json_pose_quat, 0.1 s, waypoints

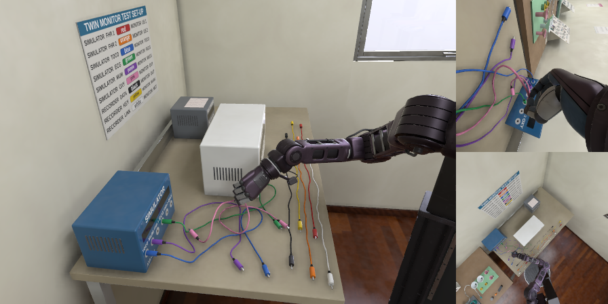R 183 -555 111, 21 -74 -64, 96 28 0, 0, tips 15 31 90, 16 43 92, 6 38 53, -9 36 47, -18 35 43. Base. Camera 739 -121 666, -67 -55 -49, -61 79 -4
{"arm": {"position": [0.183, -0.555, 0.111], "rotation": [0.339, 0.544, 0.723, -0.258], "gripper": 0.000, "thumb": [0.015, 0.031, 0.090], "index": [0.016, 0.043, 0.092], "middle": [0.006, 0.038, 0.053], "ring": [-0.009, 0.036, 0.047], "little": [-0.018, 0.035, 0.043]}, "base": [0.000, 0.000, 0.000]}

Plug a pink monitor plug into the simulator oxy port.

{"arm": {"position": [0.143, -0.528, 0.080], "rotation": [0.337, 0.544, 0.725, -0.257], "thumb": [0.016, 0.038, 0.086], "index": [0.018, 0.033, 0.086], "little": [-0.018, 0.034, 0.043]}, "base": [0.000, 0.000, 0.001]}
